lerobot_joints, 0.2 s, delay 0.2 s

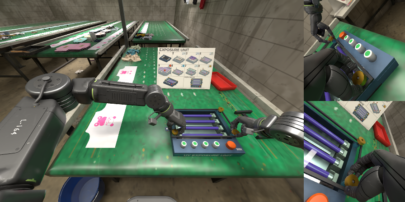R joints 89 103 -91 140 59 -65 55, 380 -370 72, 0 0 -100, 98 -20 0, 18, tips 12 23 104, 21 51 105, 5 55 106, -9 36 47, -19 35 43. L joints 98 18 -100 107 106 -45 -19, 384 -103 72, 1 -1 -100, 20 98 -1, 17, tips 9 -25 103, 20 -57 106, 4 -51 104, -8 -36 47, -18 -35 43. Torso joints 597. Base. Head 0 42. Camera 139 -1 474, 74 0 -67, 0 -100 0
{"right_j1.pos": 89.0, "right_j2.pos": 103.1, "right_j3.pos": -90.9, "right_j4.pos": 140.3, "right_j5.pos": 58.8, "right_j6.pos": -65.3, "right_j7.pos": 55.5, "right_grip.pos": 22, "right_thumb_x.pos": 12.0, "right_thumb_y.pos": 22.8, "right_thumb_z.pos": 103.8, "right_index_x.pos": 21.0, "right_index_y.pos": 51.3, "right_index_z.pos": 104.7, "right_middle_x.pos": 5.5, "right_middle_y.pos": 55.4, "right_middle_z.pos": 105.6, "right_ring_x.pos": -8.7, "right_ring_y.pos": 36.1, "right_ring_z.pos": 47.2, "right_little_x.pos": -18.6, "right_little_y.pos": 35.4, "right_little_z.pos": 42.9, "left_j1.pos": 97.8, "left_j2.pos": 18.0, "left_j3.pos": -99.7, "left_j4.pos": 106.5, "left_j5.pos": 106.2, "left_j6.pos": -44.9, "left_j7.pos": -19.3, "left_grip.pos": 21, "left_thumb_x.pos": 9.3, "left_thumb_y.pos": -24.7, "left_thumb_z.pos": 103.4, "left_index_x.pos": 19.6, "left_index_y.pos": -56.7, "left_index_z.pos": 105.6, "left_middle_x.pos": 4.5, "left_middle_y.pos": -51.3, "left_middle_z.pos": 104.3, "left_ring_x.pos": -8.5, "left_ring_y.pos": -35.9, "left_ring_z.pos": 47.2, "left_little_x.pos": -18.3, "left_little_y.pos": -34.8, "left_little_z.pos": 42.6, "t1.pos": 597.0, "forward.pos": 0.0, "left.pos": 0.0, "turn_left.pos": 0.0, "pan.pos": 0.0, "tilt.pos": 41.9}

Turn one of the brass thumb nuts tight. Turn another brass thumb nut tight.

{"right_j1.pos": 89.0, "right_j2.pos": 102.3, "right_j3.pos": -90.5, "right_j4.pos": 141.2, "right_j5.pos": 56.8, "right_j6.pos": -68.9, "right_j7.pos": 61.1, "right_grip.pos": 4, "right_thumb_x.pos": 19.3, "right_thumb_y.pos": 48.5, "right_thumb_z.pos": 93.8, "right_index_x.pos": 18.0, "right_index_y.pos": 39.0, "right_index_z.pos": 99.8, "right_middle_x.pos": 4.4, "right_middle_y.pos": 38.9, "right_middle_z.pos": 98.1, "right_ring_x.pos": -9.0, "right_ring_y.pos": 35.5, "right_ring_z.pos": 47.1, "right_little_x.pos": -18.3, "right_little_y.pos": 35.5, "right_little_z.pos": 42.9, "left_j1.pos": 96.6, "left_j2.pos": 17.4, "left_j3.pos": -98.1, "left_j4.pos": 105.3, "left_j5.pos": 109.2, "left_j6.pos": -48.2, "left_j7.pos": -25.4, "left_grip.pos": 0, "left_thumb_x.pos": 12.0, "left_thumb_y.pos": -47.2, "left_thumb_z.pos": 95.5, "left_index_x.pos": 17.7, "left_index_y.pos": -39.0, "left_index_z.pos": 99.5, "left_middle_x.pos": 4.7, "left_middle_y.pos": -41.0, "left_middle_z.pos": 100.0, "left_ring_x.pos": -8.9, "left_ring_y.pos": -35.4, "left_ring_z.pos": 46.9, "left_little_x.pos": -17.8, "left_little_y.pos": -34.1, "left_little_z.pos": 43.3, "t1.pos": 597.1, "forward.pos": -0.2, "left.pos": -0.1, "turn_left.pos": 0.0, "pan.pos": -0.1, "tilt.pos": 41.9}
